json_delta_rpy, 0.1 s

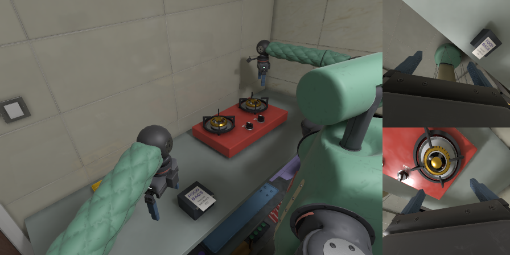R 397 -953 267, -1 0 -100, 33 -94 -1, 110. L 485 146 319, 0 0 -100, 0 -100 0, 110. Base. Camera 193 521 863, 38 -75 -54, -91 -40 -7

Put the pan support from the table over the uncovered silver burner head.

{"right": {"position": {"x": -2.1, "y": 0.9, "z": 1.8}}, "left": {"position": {"x": 0.5, "y": -0.3, "z": -0.2}}}
